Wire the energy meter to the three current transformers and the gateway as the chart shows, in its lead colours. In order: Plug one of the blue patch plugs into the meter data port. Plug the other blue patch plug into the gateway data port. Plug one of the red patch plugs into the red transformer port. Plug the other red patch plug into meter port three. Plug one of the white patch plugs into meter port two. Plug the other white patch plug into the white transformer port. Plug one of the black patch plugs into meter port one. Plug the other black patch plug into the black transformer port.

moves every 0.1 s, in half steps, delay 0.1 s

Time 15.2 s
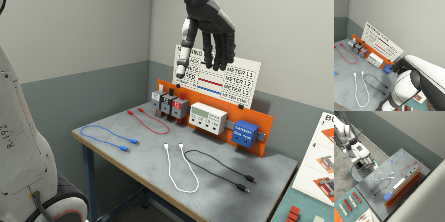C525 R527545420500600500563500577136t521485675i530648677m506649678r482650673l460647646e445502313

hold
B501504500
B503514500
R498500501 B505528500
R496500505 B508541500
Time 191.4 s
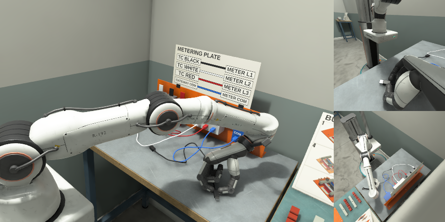C525 R555651408490587451402499518002t524549653i526582656m509562597r486558586l470557578e502574399

R497506498499502502500
R496506499499504502500t500502501
R494508498
R494506498500502500500m500500501r500500501l501499501
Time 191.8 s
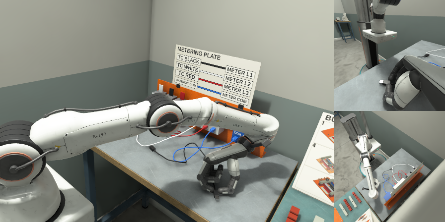C525 R555651408489586451402499520002t524548654i526582656m509562597r486558586l470557578e502575399

R497502498
R497500498500502500500i500498500
Rm500500501
Rr500500501l500500501
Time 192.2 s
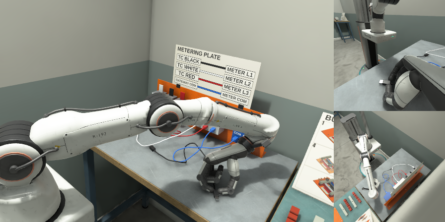C525 R555651408488586451402499521003t524548655i526582656m509562598r486558587l470557579e502575398

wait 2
Rt501504498i501496498
Rt501507497i501494497m500500498r500501497l501500498
Rt501509497i501493497m500500496r500501496l501501497
Ri501493497m500500496l501501497
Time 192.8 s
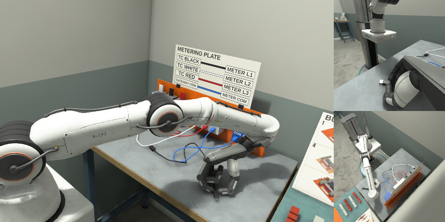C525 R555651408488586451402499521002t524549654i526581656m509562597r486558587l470557579e502575398

Rm500500496r500501496l501501497
Rm500500496r500501496l500501497
R497498498500498500500t501509496i501492496m500501496l500501497
R498492499500492500500t501512495i502489495r499501497l500501498
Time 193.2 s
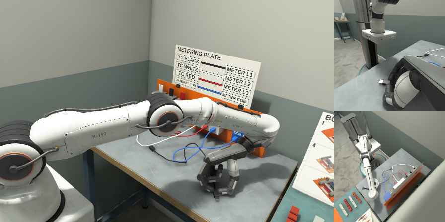C525 R554651408488586451402499521001t524549654i526581656m509562592r486559582l470558575e502575398

R497484501500484500500m500501498r499502498l500501498
R496478502499478502500
R493478503499474502500t502512495
R488480504500472500500r500501499
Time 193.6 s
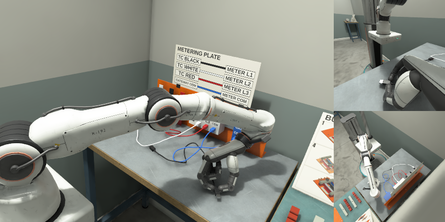C525 R555648408494586450400498508002t524549654i526581656m509564589r486561580l469560572e501572400

R481480504500472500500
R474484507500468500500
R471488508500466500500
R467490510500464500500
